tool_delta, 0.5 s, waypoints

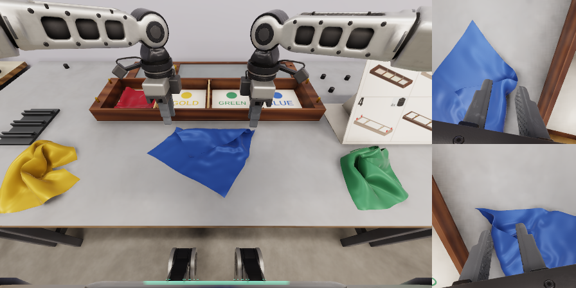R 103 331 347, -1 99 -12, -5 -12 -99, 30. L -133 332 358, 0 99 -13, 5 13 99, 30. Base. Head 0 52. Camera 412, 0 79 61, 100 0 0

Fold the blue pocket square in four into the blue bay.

R456595530509498532503 L523466522492503532503 B500500500
